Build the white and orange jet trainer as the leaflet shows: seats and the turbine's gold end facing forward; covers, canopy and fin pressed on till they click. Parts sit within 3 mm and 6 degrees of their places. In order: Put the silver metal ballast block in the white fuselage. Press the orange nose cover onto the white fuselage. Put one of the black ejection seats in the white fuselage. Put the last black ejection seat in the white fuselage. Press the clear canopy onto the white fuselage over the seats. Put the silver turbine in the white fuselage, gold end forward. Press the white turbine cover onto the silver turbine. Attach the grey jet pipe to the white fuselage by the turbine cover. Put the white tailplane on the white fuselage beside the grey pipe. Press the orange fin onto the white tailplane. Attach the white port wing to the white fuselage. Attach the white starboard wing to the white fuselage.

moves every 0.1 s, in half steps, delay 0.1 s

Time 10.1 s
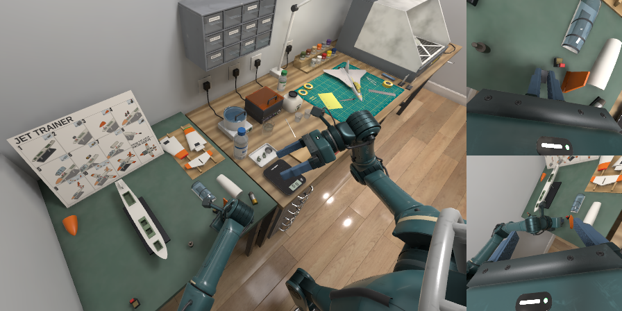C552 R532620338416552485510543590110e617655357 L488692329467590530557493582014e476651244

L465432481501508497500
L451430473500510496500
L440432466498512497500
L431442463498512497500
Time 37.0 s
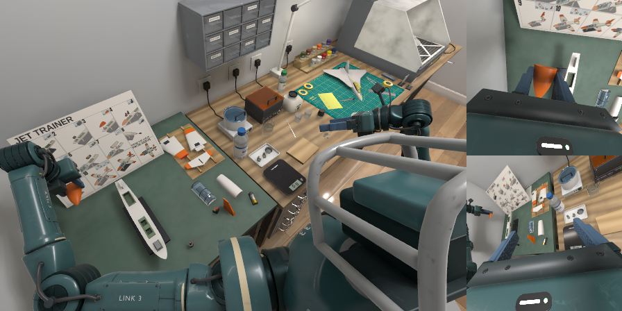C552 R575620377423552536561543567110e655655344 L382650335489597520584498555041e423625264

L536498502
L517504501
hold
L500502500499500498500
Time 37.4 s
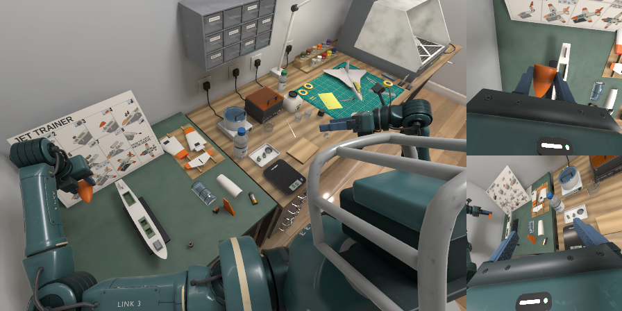C552 R574620377423552536561543567110e655655344 L390648335490597521585497553041e423624261

L500500500
hold
hold
B499496504
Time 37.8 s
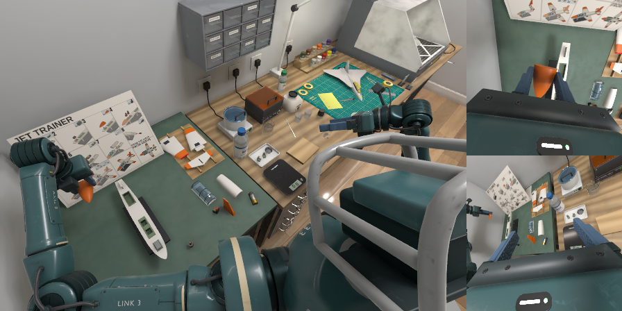C552 R574620377423552536561543567110e655655344 L390648335491598520585497553041e423624261

B499490511
B498483519
B498477525
B497472530
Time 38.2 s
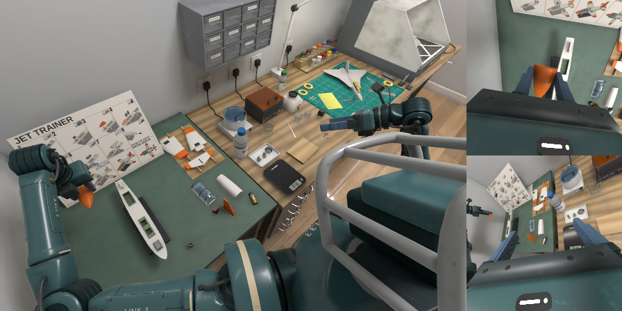C552 R575620378422553534559543569110e657655347 L392648331491598520583497556041e427624257

B497468535
B496466537
B496466538
B497467537
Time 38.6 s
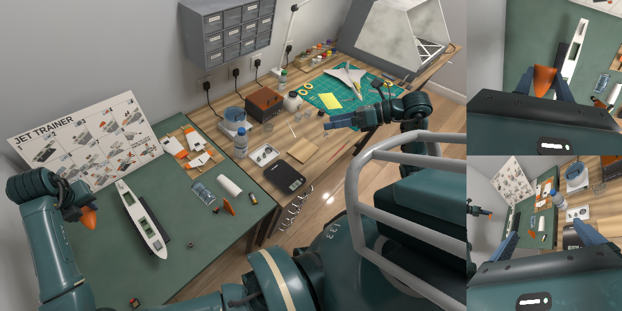C552 R577620380419553525550543575110e661655357 L400648313488598519576497565041e441624245

B497469534
B497473529
B498479523
B498485517
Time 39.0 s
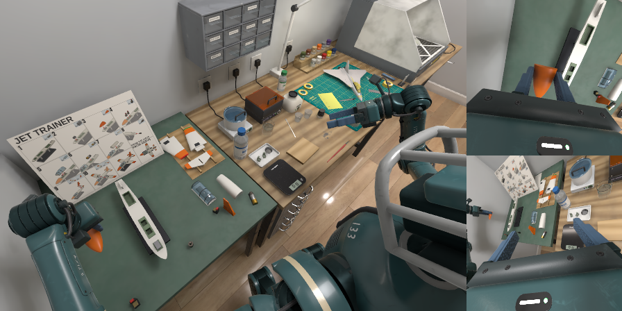C552 R578620382417552517543543580110e664655368 L409648298486597518570497572041e457624235

B499492509
hold
hold
hold
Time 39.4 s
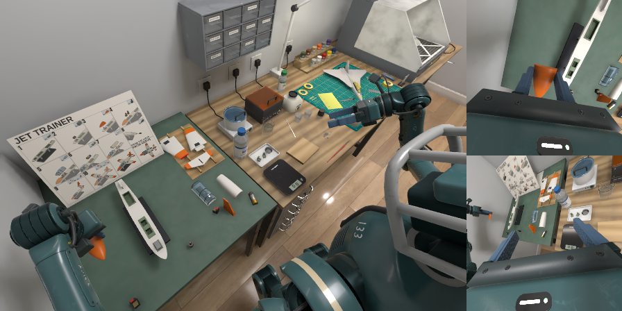C552 R578620383416552515541543581110e665655372 L411648295486598517568497573041e462624232

hold
hold
hold
L511498503
L526496508500502500500
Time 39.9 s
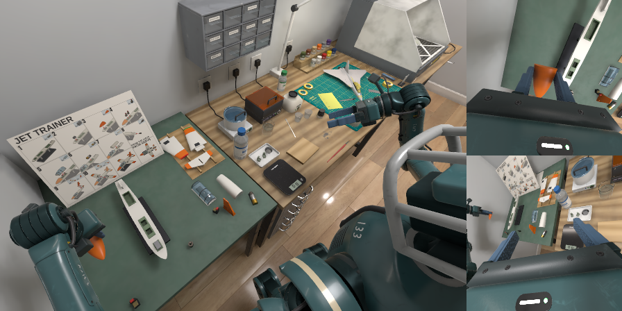C552 R578620383416553515541543580110e665655371 L411648295486598517568497573041e462624232

L548502513500504500500
L566512516501506497500
L578530521501508497500
L582546523501508497500
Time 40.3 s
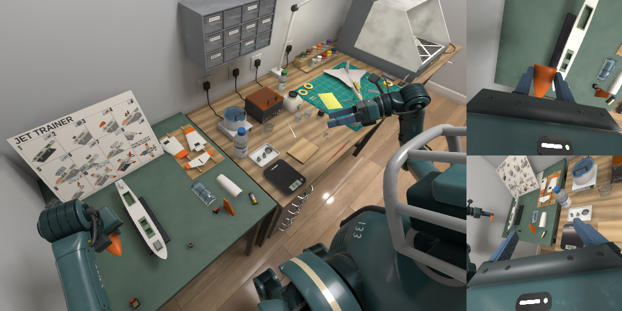C552 R578620383416552515541543580110e665655371 L422650298487598518570496571041e464623228

L576566522501508497500
L564580517501508495500
L549584512502508496500
L536576509501506497500
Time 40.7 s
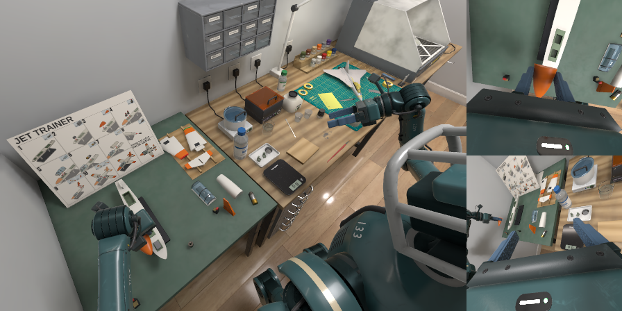C552 R578620383416552515541543580110e665655371 L437665302490598519574495567041e466621222

L522556505499504498500
L511536503500504500500
L504518502
hold
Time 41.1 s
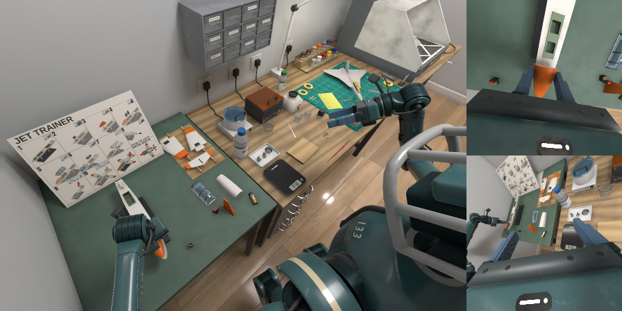C552 R578620383416553515541543580110e665655371 L441675303491598519576494564041e467620221

L500500500
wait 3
L499504503
L499510503
L499516503499498498500
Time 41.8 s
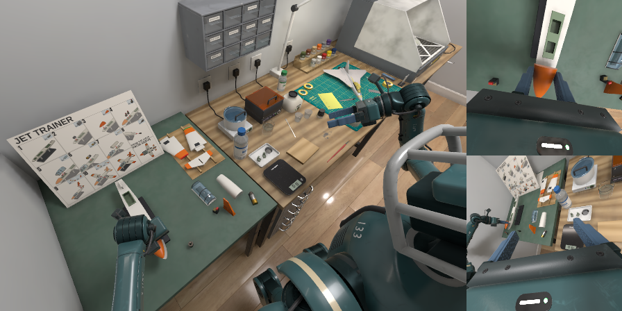C552 R578620383416552515541543580110e665655371 L441676304491598519576494564041e467620221

L498514504
L499512503
L500510500
L499508498
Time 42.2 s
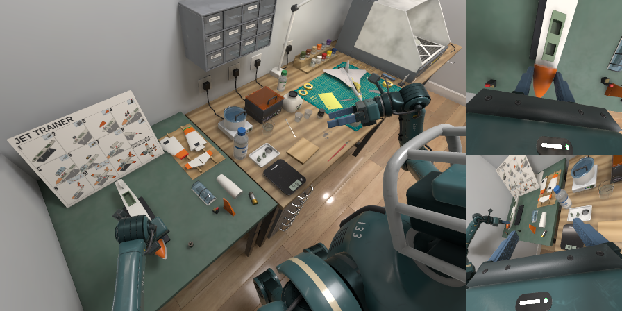C552 R578620383416553515541543580110e665655371 L441679304492598519576494565041e466621222

L499506498
L502506499500500500500
L503508498
L506508499
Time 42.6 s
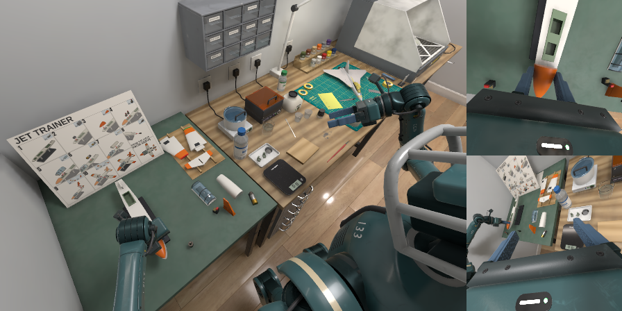C552 R578620383416552515541543580110e665655371 L441679304492598520576494565041e467621221

hold
L506508499
L504502500
L504504500499500503500
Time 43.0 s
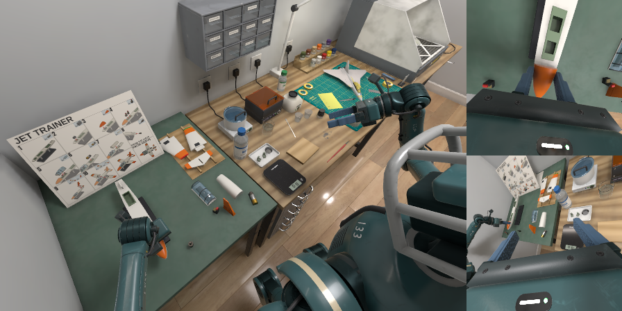C552 R578620383416552515541543580110e665655371 L442680304491598519576494565041e467620221

L503504501499500505500
L502504499499500505500
L500504500499500505500
L500504500500500504500
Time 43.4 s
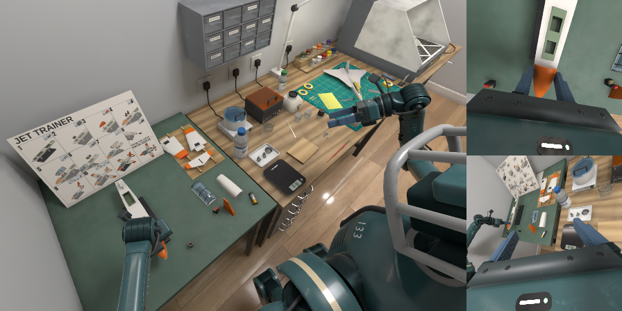C552 R578620383416552515541543580110e665655371 L442680304487597519576497565041e467620221

L498504501499500503500
L498510501
L498518501
L498524501500500500500
